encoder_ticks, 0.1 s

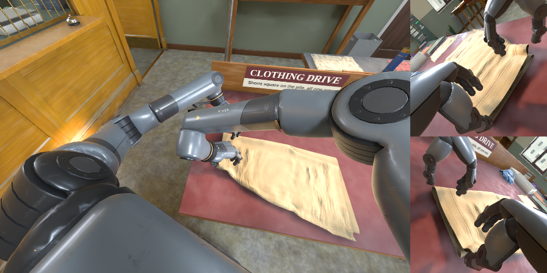R joints 109 -2 -105 78 -100 87 -41, 418 141 55, 8 -5 -99, 81 -58 10, 52, tips 17 13 123, 27 81 124, 6 81 124, -16 81 121. L joints 34 45 -26 88 94 -85 -68, 556 188 49, -2 -8 -100, 13 99 -8, 51, tips 17 -13 124, 27 -81 124, 6 -81 124, -16 -81 121. Torso joints 634. Base. Head 31 51. Camera 115 39 583, 54 32 -78, 51 -86 0
3292,2023,853,2935,909,3032,1579,52,17,13,123,27,81,124,6,81,124,-16,81,121,2437,2564,1747,3055,3121,1077,1278,51,17,-13,124,27,-81,124,6,-81,124,-16,-81,121,634,0,0,2048,2395,2629

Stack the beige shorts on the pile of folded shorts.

3229,2010,863,2906,858,3051,1582,52,17,12,123,26,81,124,6,81,124,-16,81,121,2423,2555,1736,3045,3103,1099,1261,51,17,-13,124,26,-81,124,6,-81,124,-16,-81,121,636,0,0,2048,2395,2629
